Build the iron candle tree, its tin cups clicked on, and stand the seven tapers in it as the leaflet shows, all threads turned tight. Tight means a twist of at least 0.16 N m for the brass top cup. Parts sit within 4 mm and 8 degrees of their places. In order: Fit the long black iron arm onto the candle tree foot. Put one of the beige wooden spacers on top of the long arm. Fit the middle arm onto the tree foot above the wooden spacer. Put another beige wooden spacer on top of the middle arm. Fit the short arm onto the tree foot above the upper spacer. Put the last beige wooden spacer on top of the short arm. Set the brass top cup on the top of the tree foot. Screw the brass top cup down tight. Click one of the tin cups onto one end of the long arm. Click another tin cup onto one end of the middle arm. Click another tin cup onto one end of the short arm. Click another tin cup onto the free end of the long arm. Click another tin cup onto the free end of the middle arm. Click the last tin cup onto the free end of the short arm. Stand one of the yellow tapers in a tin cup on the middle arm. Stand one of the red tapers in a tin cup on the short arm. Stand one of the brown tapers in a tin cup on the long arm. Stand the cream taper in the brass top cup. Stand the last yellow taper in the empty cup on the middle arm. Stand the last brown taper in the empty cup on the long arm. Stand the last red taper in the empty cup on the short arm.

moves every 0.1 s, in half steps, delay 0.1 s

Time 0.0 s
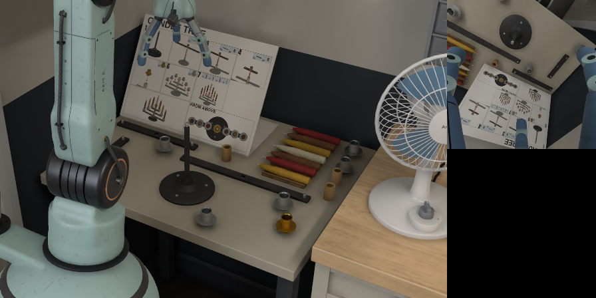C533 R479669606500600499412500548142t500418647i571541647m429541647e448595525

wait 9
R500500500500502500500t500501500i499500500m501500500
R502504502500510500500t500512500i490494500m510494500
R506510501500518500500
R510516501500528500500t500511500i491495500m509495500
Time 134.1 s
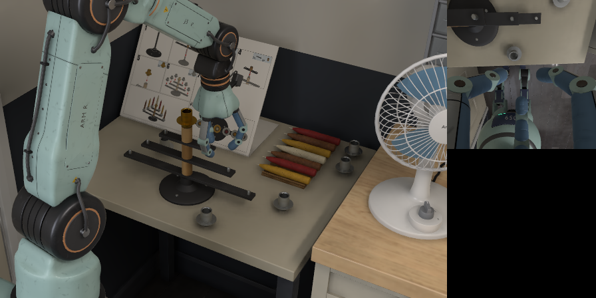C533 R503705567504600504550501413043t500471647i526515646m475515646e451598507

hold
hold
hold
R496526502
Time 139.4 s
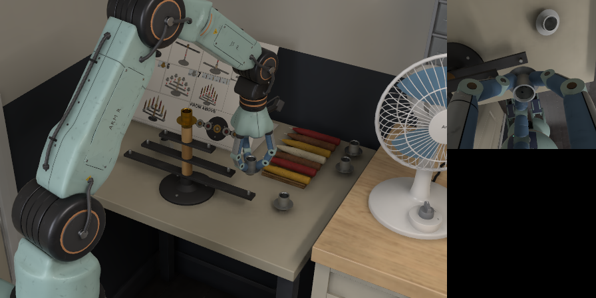C533 R522725580500600500528500404019t500485645i517510646m484509645e472613528

R498528504500500498500
R499554506
R499562506498500498500
R498554504500500496500t500522487m530487480
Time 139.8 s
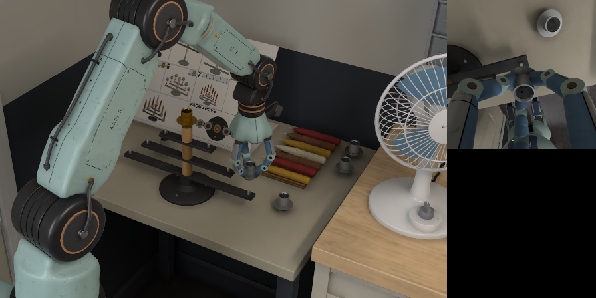C533 R521731581501600499528499404019t500485645i517510646m484509645e473615530

R498544502
R500534500500500500500
R504528500503500506500
R506524499505500510500
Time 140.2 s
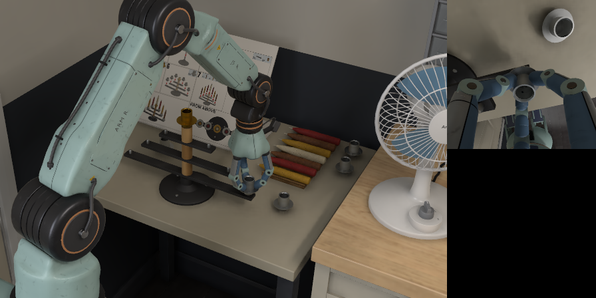C533 R521741581502600499528498404019t500485645i517509646m484510645e476620534

R504522498505500508500
R500524498
R498530500
R498536500t500523487i469483478m528483480
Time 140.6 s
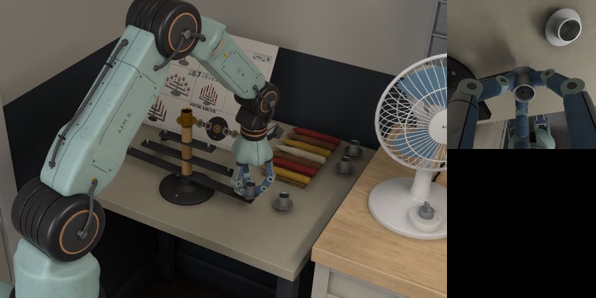C533 R522744581498600502528503404019t500485645i517509646m484510645e479622535

hold
hold
R500516498
R500502498
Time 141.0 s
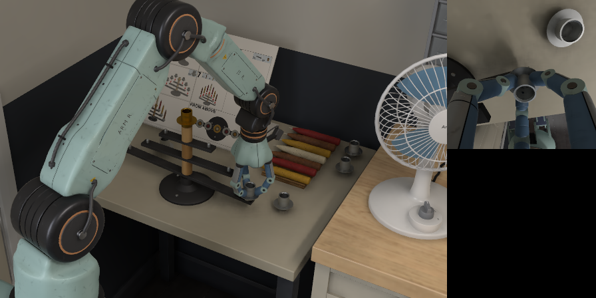C533 R522745582497600503528503404019t500486645i517510646m484510644e479622535

R498492498496500496500
R496486500493500491500
R496482500493500489500
R496482502495500488500
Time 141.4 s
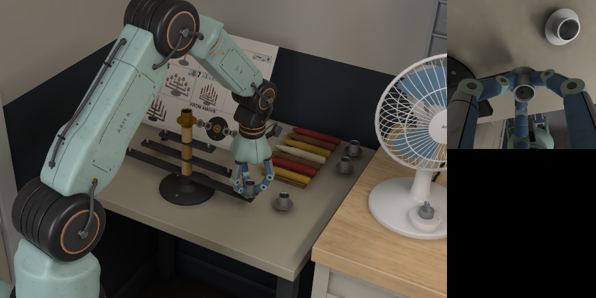C533 R521743581500600500528500404019t500485645i517510646m484509645e477621534

hold
R500494500
hold
hold
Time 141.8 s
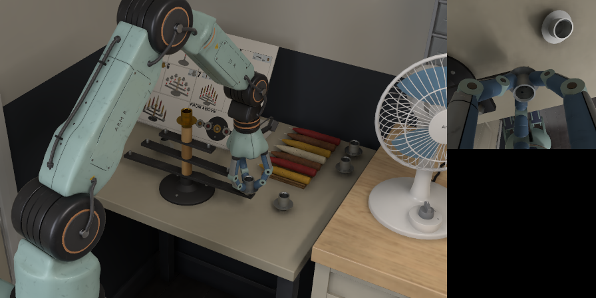C533 R521740582505600498528496404019t500485645i517510646m484509645e475619534

R502504500500502502500
R504508500501500506500t500518490i476486485m523488486
R502506500t500506497i491495496m508496496
Rt500499500i501500500m499500500
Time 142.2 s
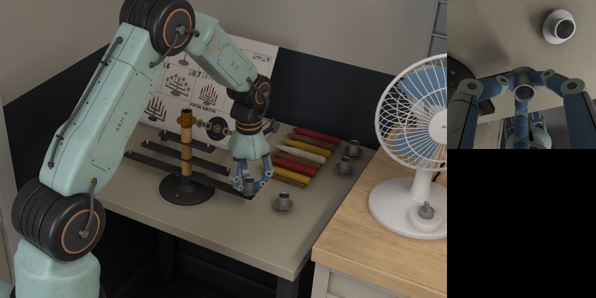C533 R521741582503600498528497404020t500485645i517510646m483509645e476620534

Rt500497500i503501500m497501500
Rt500495500i504502500m496502500
Rt500487500i508505499m491505500
Rt500487501i507504500m492505501
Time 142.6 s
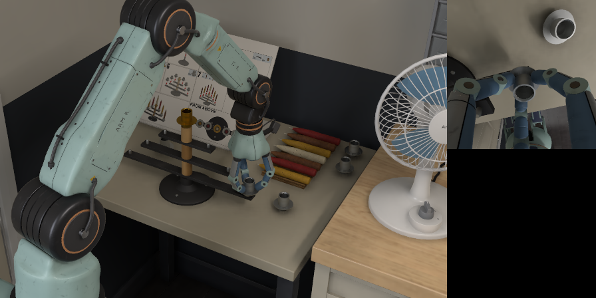C533 R521741582503600498528497404027t500481645i521511646m480511645e476620535

Rt500492501i504503500m496503501
R500496500
R500472500
R504448500
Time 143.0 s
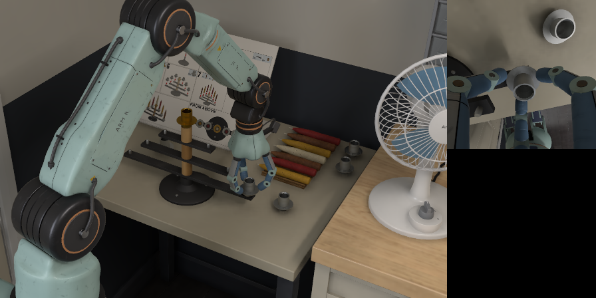C533 R521741582503600498528497404043t500470646i526515646m474514646e476620534

R530442497500500502500
R560458496
R581496502500500502500
R583532506500500504500
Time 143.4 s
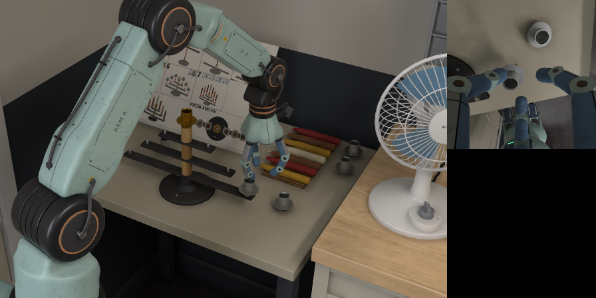C533 R530730581502600498528498404043t500471646i526515646m475514646e476618531

R565540510502500502500
R545534508504502500500
R522518504
hold
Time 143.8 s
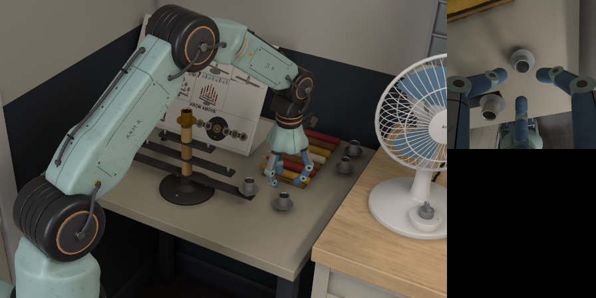C533 R543738583500600500527500404043t500471646i526515646m475514646e486627535

hold
hold
R500524502
R500548502
R500556500
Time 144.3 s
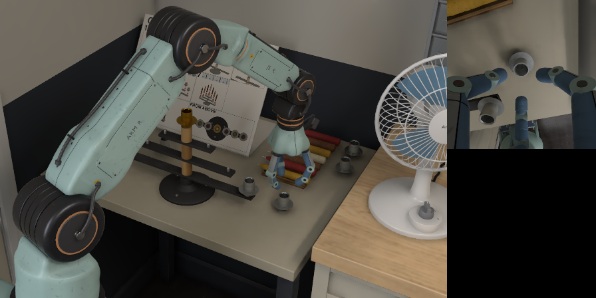C533 R543740583500600500527500404043t500471646i526515646m475514646e487629536

R500552500
R500544500
R500532500
R500516500
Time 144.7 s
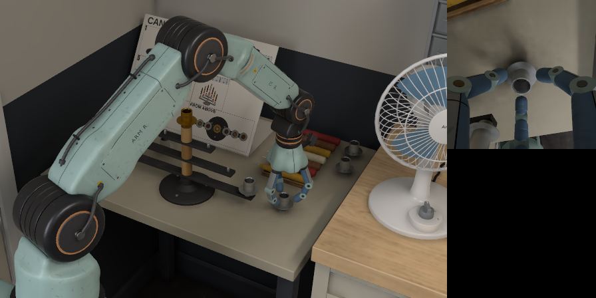C533 R543751583500600500527500404043t500471646i526515646m475514646e491634538

hold
hold
Rt500505500i497498500m504498500
hold
Rt500505500i496498500
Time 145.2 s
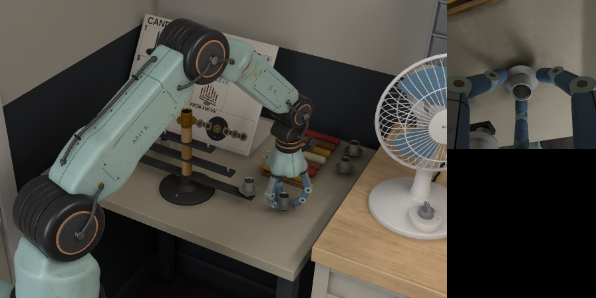C533 R543753583500600500527500404041t500471647i525515646m475514646e491635539

Rt500505500i496498500m504498500
Rt500505500m504498500
Rt500505500i496498500m504498500
Rt500505500i496498500m504498500
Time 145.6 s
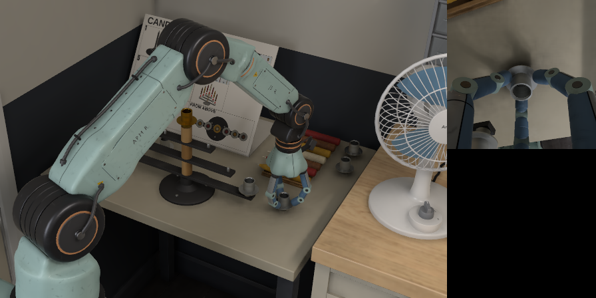C533 R543753583500600500527500404030t500478647i521512646m480512646e491635539

Rt500505500i496498500m504498500
Rt500503500i496498500m504497500
Rt500504498i495497498m505496498
Rt500514493i483490491m517489490
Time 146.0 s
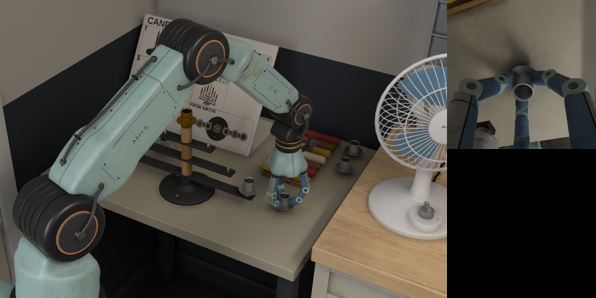C533 R543753583500600500527500404023t500482647i518511647m483511647e491635539

Rt500523487i472484481m528484480
Rt500526484i470482477m531482476
Rt500525485
Ri471483478
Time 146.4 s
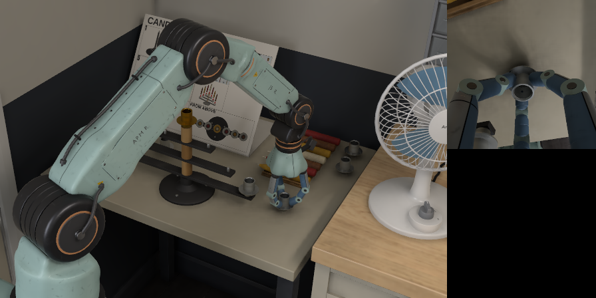C533 R543753583500600500527500404019t500484646i516510646m484510646e491635539

Rm529482478
hold
R500496500
R500474500
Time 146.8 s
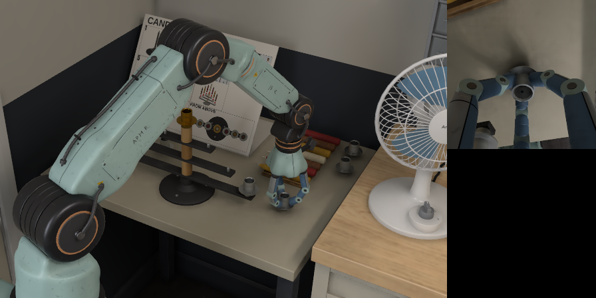C533 R543753583500600500527500404019t500484646i516510645m484509646e491635539

R496448500
R484424503
R469412509500498498500
R453412510
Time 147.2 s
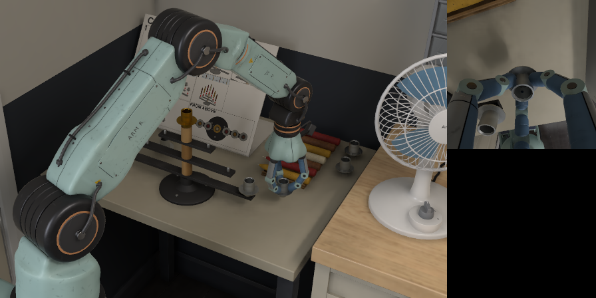C533 R541741584501600500528500404019t500484646i516510645m484509646e487630536

R439416512
R427428511
R420440507
R416448506
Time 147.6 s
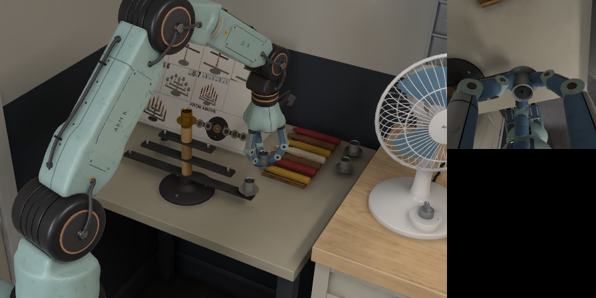C533 R527724586502600500528500404019t500484646i516510645m484509646e476618531

R420454505498502504500
R434464506
R454476504
R478488502
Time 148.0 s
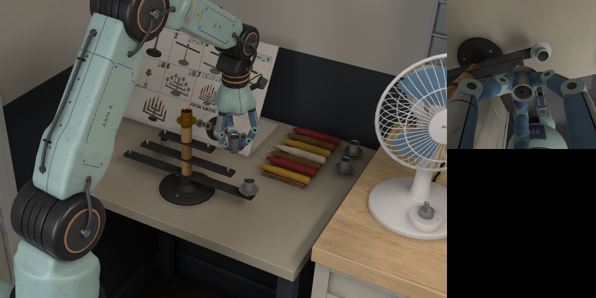C533 R511714587501600500528500404019t500484646i516510645m484509646e465610527

hold
hold
hold
hold
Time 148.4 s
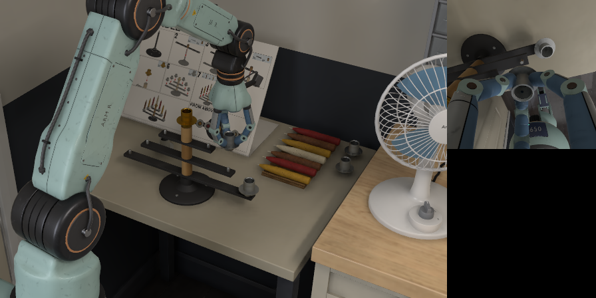C533 R509714587500600500528500404019t500484646i516510645m484509646e464609526

R500526500500500502500
R500552500
R500560502
R500552502500500500500
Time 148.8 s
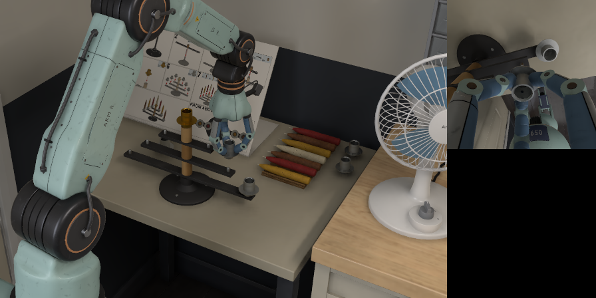C533 R509721587499600500528500404019t500484646i516510645m484509646e466610528

R500542500
R500532500
R502524500503500506500
R504518498505500510500
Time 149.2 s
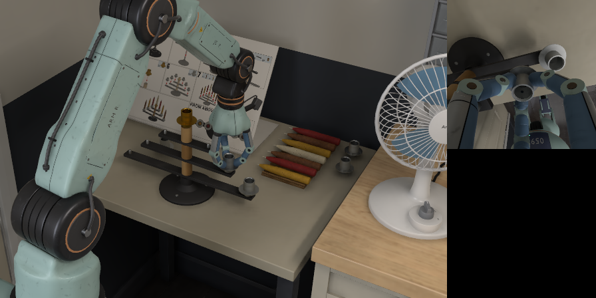C533 R509729588499600499528500404019t500484646i516510645m484509646e468614531

R504520498505500508500
R500522500
R500526500
R500532500
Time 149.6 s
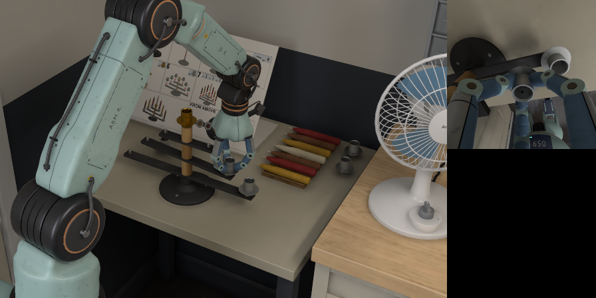C533 R510732587494600503527504404019t500484645i516510645m484510645e471615532

R498530500
R498530500
R500518500
R500504498
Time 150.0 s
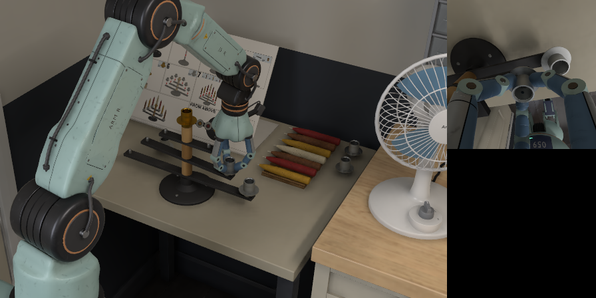C533 R510732588494600503527504404019t500485645i516510645m485510645e471615532

R498494500495500494500
R496488500493500489500
R496484502493500489500
R496486502495500490500
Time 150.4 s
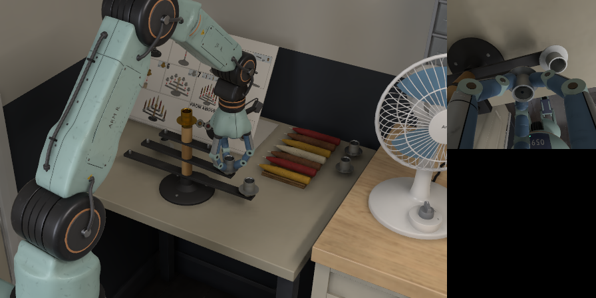C533 R509730587499600499527500404019t500484645i516510645m484510645e469614532

R498492502497500494500
hold
hold
R502502502500498502500
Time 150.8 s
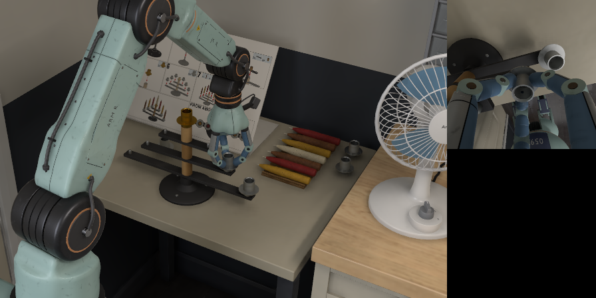C533 R509729588502600498527497404019t500484645i516510645m484510645e467614532

R504506502501498506500t500518490i478486486m523486485
R504506502501498506500t500506497i492495496m509495496
Rt500499500i501500500m499500500
Rt500497500i502502500m497501500
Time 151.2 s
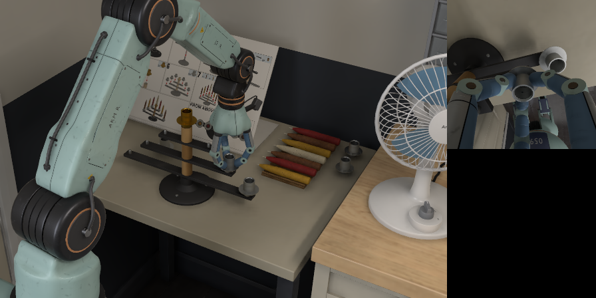C533 R510730588499600498529499404021t500483645i517510645m484510646e469615532

Rt500495500i504502500m496502500
Rt500488500i508505500m491504500
Rt500489501i509505501
Rt500493501i505502501m495503501
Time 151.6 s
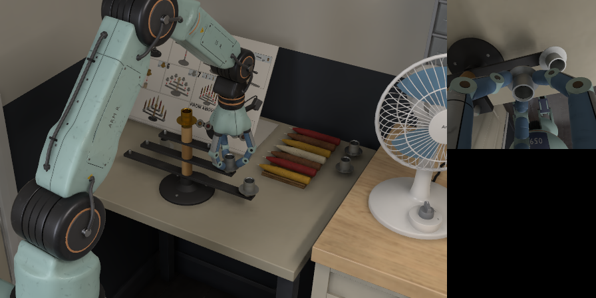C533 R510729588499600498529498404035t500475646i522513645m478513646e469615532

R500496500
R500478500
R502458500
R518448494500494500500
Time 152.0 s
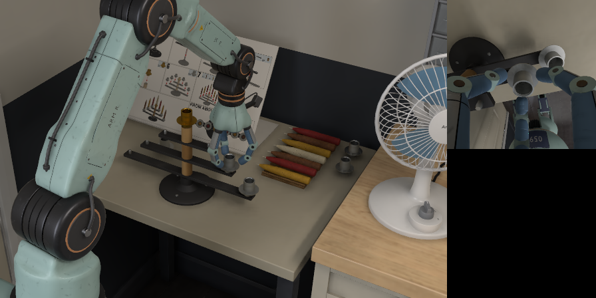C533 R510726588499600498529499404043t500471647i526515646m475515647e468614532

R537452492500486500500
R561478486500478500500
R579506483498472500500
R581522482498470500500
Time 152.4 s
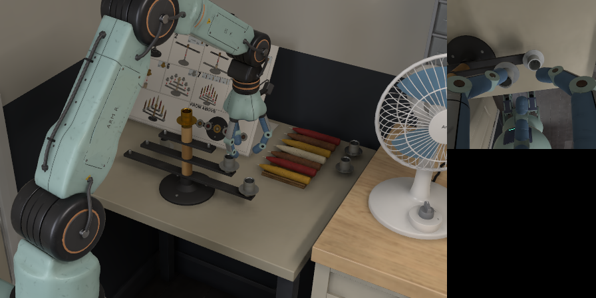C533 R518719586499600498538499408043t500471647i526515646m475515647e469613529

R575524485500472500500
R557520489502478500500
R537516490502484498500
R520508494500492498500
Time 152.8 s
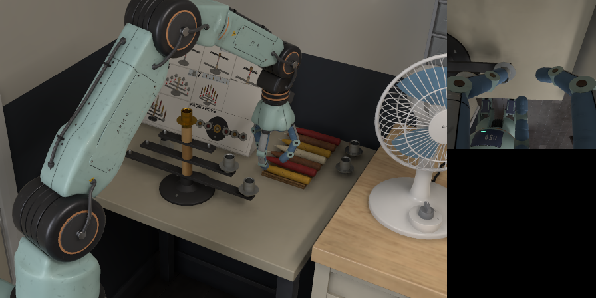C533 R534724583499600498557499418043t500471647i526515646m475515647e478619531

R506502499
hold
hold
B501500500
B508501500
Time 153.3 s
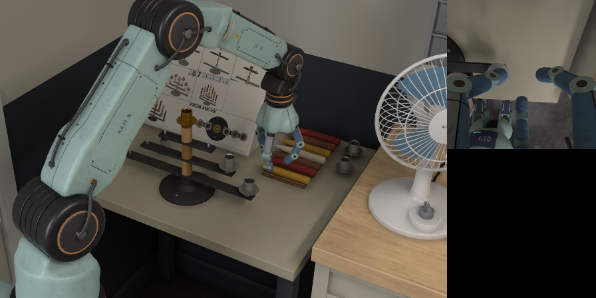C533 R536724582499600498559499419043t500471647i526515646m475515647e480620531

B520503500
B534505500
B546507500
B554508499
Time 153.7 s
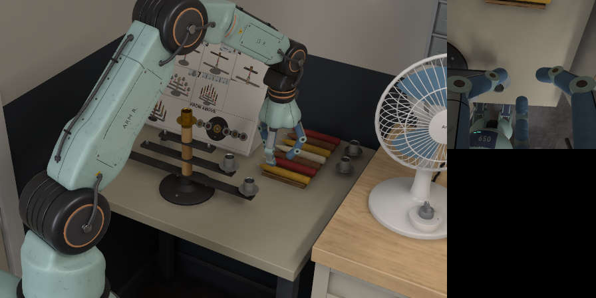C533 R538724589500600498559499419043t500471647i526515646m475515647e482620539

B560509499
B559508500
B555508500
B549507500
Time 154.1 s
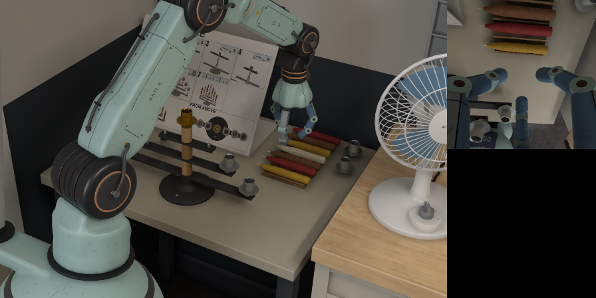C533 R547725614499600498559499419043t500471647i526515646m475515647e491620562

B538506500
B525504500
B511501499
hold
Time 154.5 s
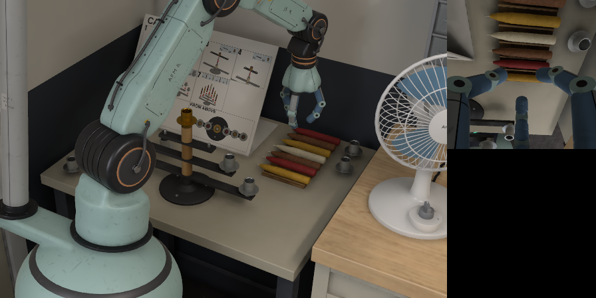C533 R553725630499600498559498419043t500471647i526515646m475515647e498620579

hold
hold
hold
hold
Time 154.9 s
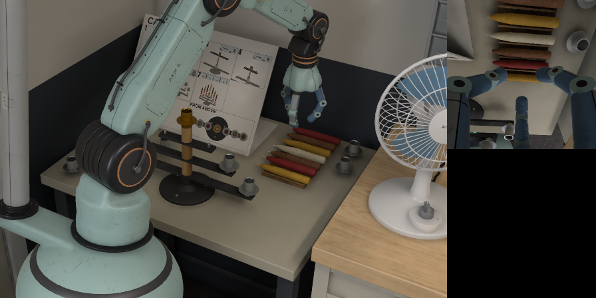C533 R554724630499600498559499419043t500471647i526515646m475515647e498620579

hold
R518508494500492500500
R539516490500484500500
R559524486500478500500
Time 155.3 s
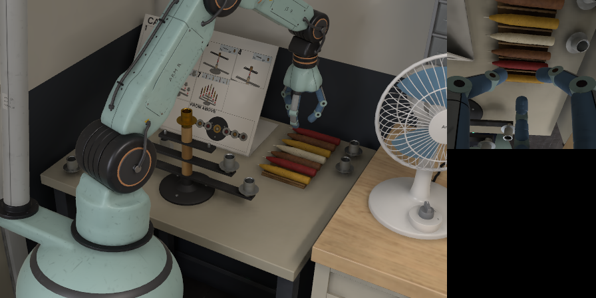C533 R555725630499600498560499420043t500471647i526515646m475515647e499620579

R571530483502472500500
R577534481502470500500
R577534481502470500500
R573532483502470498500
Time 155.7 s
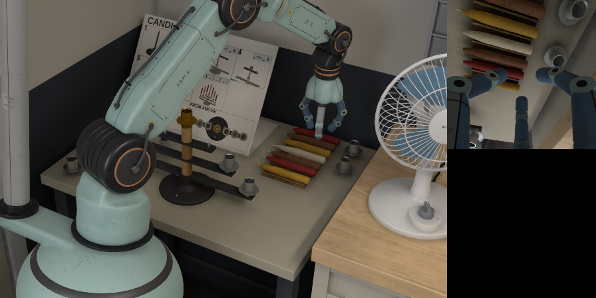C533 R570731626499600499575500433043t500471647i526515646m475515647e508628580

R565528484502474498500
R551522487502480498500
R535514491502486498500
R518508496
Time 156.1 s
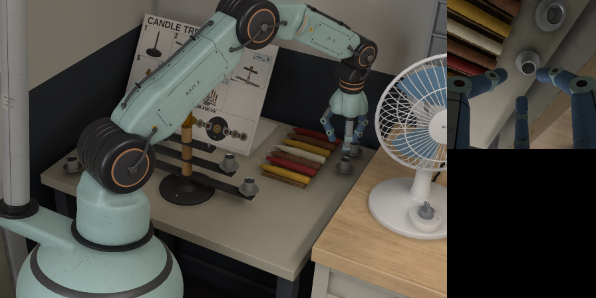C533 R584737623500600500586500449043t500471647i526515646m475515647e517638580

R504502500500498500500
hold
R500500500
R500504500
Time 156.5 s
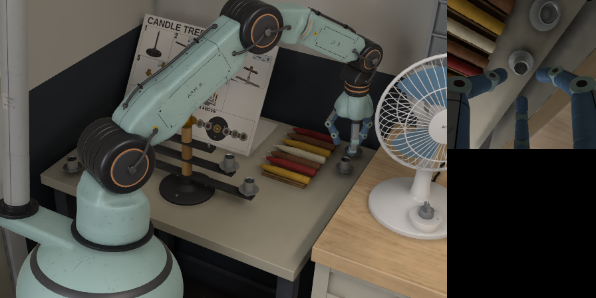C533 R586738622500600500588500452043t500471647i526515646m475515647e519639580

R498524502
R496544504
R498554504
R500552502
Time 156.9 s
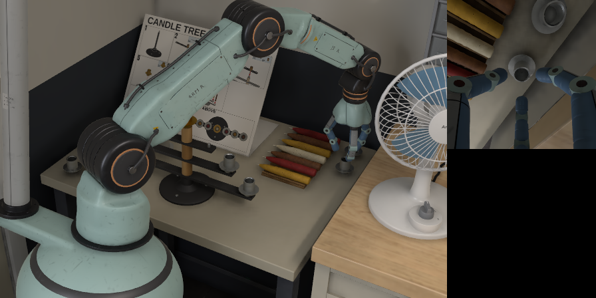C533 R586745623500600500588500452043t500471647i526515646m475515647e520642581

R500542500
R500532500
R500516500
hold
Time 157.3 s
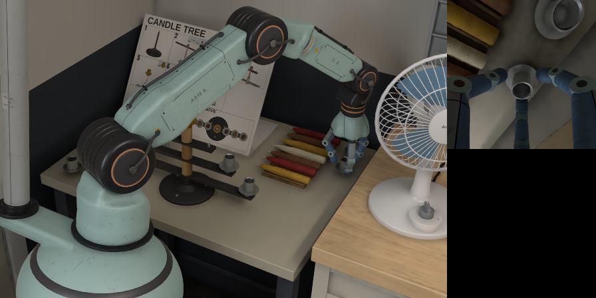C533 R585753623500600500588500452043t500471647i526515646m475515647e522646582

R500500500
Rt500505500i496498500m504497500
hold
Rt500505500i496498500m504497500
Rt500505500i496498500m504497500
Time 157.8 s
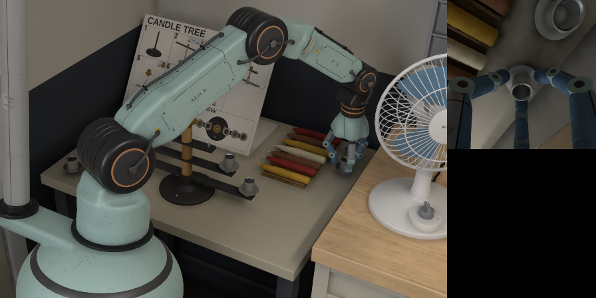C533 R586753623500600500588500452035t500475647i523513646m478513647e522647583

Rt500505500i496498500m504497500
Rt500505500i496498500m505497500
Rt500505500i496498500m505498500
Rt500505500i496498500m505498500
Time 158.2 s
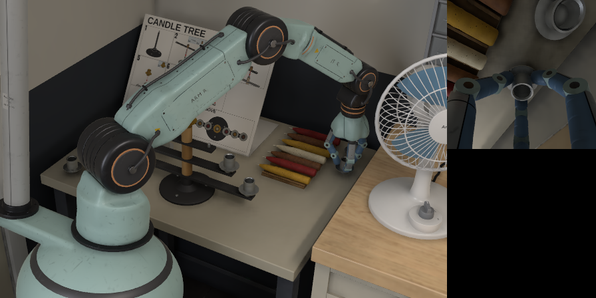C533 R586753623500600500588500452025t500480647i519511646m482510647e522647583

Rt500501500i499500500m501499500
Rt500510495i488493493m513492492
Rt500519489i476486484m525485483
Rt500526484i468482477m532481475
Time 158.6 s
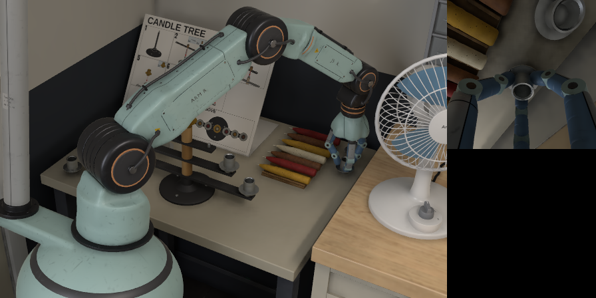C533 R586753623500600500588500452022t500482647i517510646m484509647e522647582

Ri470482478m531483477
Rt500521488i472484481m529485480
Rt500515492i478487487m523489486
hold
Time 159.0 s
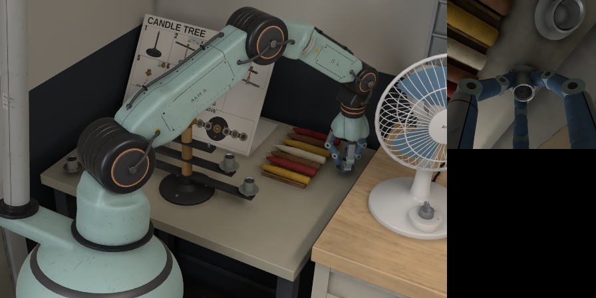C533 R586753623500600500588500452019t500484645i517510645m484508646e522647583

Rm524489486
R500496500
R500474500
R496450498
